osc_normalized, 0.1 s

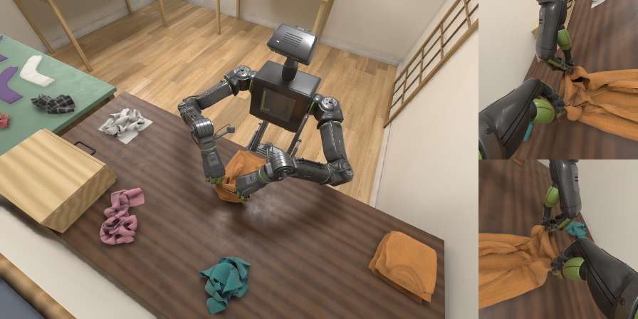R 549 -55 121, 0 0 -100, 62 78 0, 0, tips 14 41 126, 23 53 126, 2 53 127, -13 47 122, -28 49 109. L 549 65 123, 1 0 -100, -61 79 0, 0, tips 16 -41 125, 22 -56 126, 7 -53 126, -12 -47 121, -28 -49 109. Base. Camera 899 189 886, -51 -23 -83, -48 88 5

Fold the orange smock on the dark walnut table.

[-0.089, 0.001, 0.010, 0.000, 0.000, 0.000, 0.99, 0.000, 0.000, 0.000, 0.000, 0.000, 0.000, 0.000, 0.000, 0.000, 0.000, 0.000, 0.000, 0.000, 0.000, 0.000, -0.089, 0.002, 0.010, 0.000, -0.004, -0.006, 1.00, 0.000, 0.000, 0.000, 0.000, 0.000, 0.000, 0.000, 0.000, 0.000, 0.000, 0.000, 0.000, 0.000, 0.000, 0.000, 0.000, 0.000, 0.000]
